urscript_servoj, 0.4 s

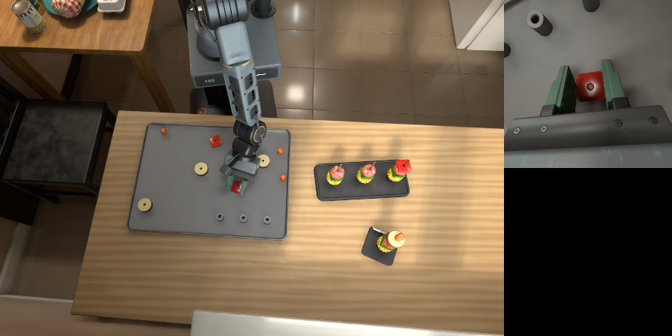R joints -10 40 118 -124 31 -25, 562 4 870, 64 -32 -70, -45 -89 0, 34. Torso joints 522. Camera 882 50 1865, -35 1 -94, 12 99 -4
servoj([-0.1669, 0.7062, 2.0614, -2.1588, 0.5351, -0.4360])
rq_move(163)
set_torso([0.522])

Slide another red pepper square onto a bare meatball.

servoj([-0.1729, 0.6286, 2.0807, -2.0640, 0.5068, -0.5390])
rq_move(179)
